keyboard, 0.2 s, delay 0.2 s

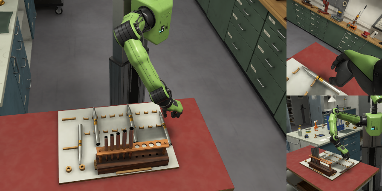R 198 1117 1061, -13 98 14, 96 8 28, 24, tips 15 27 124, 24 66 125, 6 67 125, -10 40 66. Base. Camera 2167, 4 68 73, 100 -6 0

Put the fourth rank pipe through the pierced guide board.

> f16
